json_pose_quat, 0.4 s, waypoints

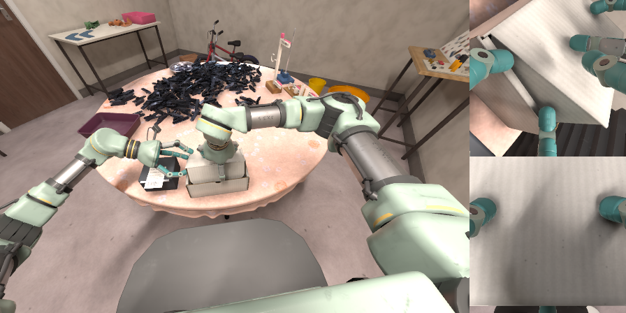R 487 -11 126, 33 0 -94, -45 -88 -16, 99, tips 0 -56 146, 50 27 146, -51 29 146. L 512 107 123, 1 -89 -45, 10 -45 89, 67, tips 0 41 147, 36 -21 147, -35 -21 146. Base. Head -8 48. Camera 102 -10 579, 66 -9 -75, -14 -99 0
{"right": {"position": [0.487, -0.011, 0.126], "rotation": [0.044, -0.955, 0.244, -0.162], "gripper": 0.099, "thumb": [0.000, -0.056, 0.146], "index": [0.050, 0.027, 0.146], "middle": [-0.051, 0.029, 0.146]}, "left": {"position": [0.512, 0.107, 0.123], "rotation": [0.522, 0.852, 0.044, -0.023], "gripper": 0.067, "thumb": [0.000, 0.041, 0.147], "index": [0.036, -0.021, 0.147], "middle": [-0.035, -0.021, 0.146]}, "base": [0.000, 0.000, 0.000], "head": [-0.139, 0.839]}

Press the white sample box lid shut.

{"right": {"position": [0.484, -0.012, 0.123], "rotation": [0.039, -0.959, 0.245, -0.138], "gripper": 0.081, "thumb": [0.000, -0.051, 0.146], "index": [0.043, 0.025, 0.146], "middle": [-0.044, 0.025, 0.147]}, "left": {"position": [0.511, 0.111, 0.122], "rotation": [0.521, 0.852, 0.051, -0.030], "gripper": 0.058, "thumb": [0.000, 0.032, 0.147], "index": [0.029, -0.020, 0.147], "middle": [-0.028, -0.016, 0.146]}, "base": [0.000, 0.001, -0.001], "head": [-0.142, 0.840]}
